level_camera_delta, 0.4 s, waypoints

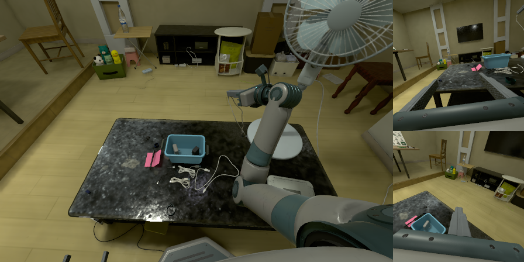R 147 428 592, -44 50 74, 86 0 51, 0. L -409 768 50, -8 7 99, 100 -1 8, 128. Base. Head -14 49. Camera 908, 0 75 66, 100 0 0

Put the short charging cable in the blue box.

R339460489504489502500 L500500500 B500500500
